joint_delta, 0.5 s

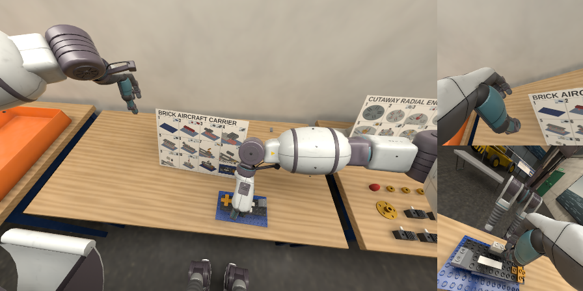R joints 83 40 -103 122 -78 73 87, 313 -56 96, -5 4 -100, -98 19 6, 1, tips 21 49 153, 30 67 153, 5 74 154. L joints 121 79 -108 129 55 -75 76, 588 386 350, 0 0 -100, -93 -36 0, 69, tips 21 -13 153, 30 -103 155, 6 -102 154. Torso joints 529. Base. Camera 148 9 734, 58 7 -81, 12 -99 0

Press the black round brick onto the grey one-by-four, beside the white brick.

R502500502502501502503499t498513496i500497499m501489495 L501500501500500500500499t500500500m500500500 B500500500
